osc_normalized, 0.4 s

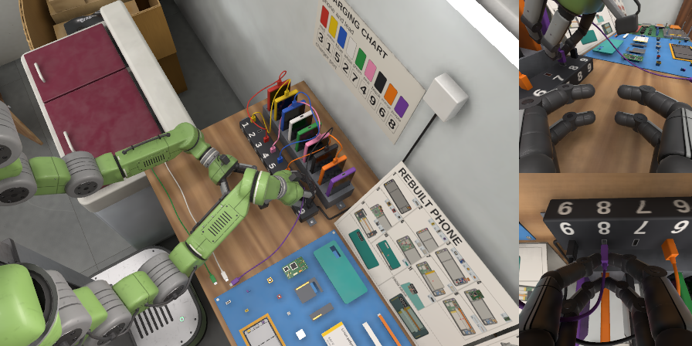R 687 -96 77, 63 -1 -77, 0 100 -2, 2, tips 19 -10 145, 18 8 145, -18 4 147, -18 -5 147. L 550 -28 48, 36 -89 -27, -93 -37 0, 24, tips 18 20 131, 18 -20 131, -18 -20 130, -18 19 130. Base. Camera 366 -433 1172, 19 37 -91, 87 -49 -2

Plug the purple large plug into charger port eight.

[0.002, 0.001, -0.104, -0.006, 0.003, 0.001, 1.00, 0.000, 0.000, 0.000, 0.000, 0.000, 0.000, 0.000, 0.000, 0.000, 0.000, 0.000, 0.000, -0.002, 0.000, 0.001, 0.000, 0.000, 0.000, 0.62, 0.000, 0.000, 0.000, 0.000, 0.000, 0.000, 0.000, 0.000, 0.000, 0.000, 0.000, 0.000, 0.000, 0.000, 0.000]
